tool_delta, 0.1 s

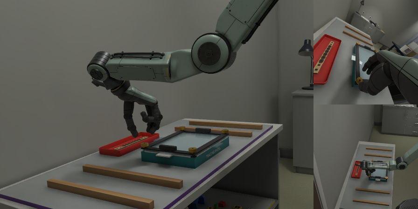R -62 252 1139, 3 100 5, 86 -6 51, 38, tips 19 28 148, 31 85 150, 8 84 149, -13 49 79. Base. Camera 370, -1 15 99, 100 6 0

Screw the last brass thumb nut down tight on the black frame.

R501501488495503470499t500500500i500500500m500500500r500500499 B500500500
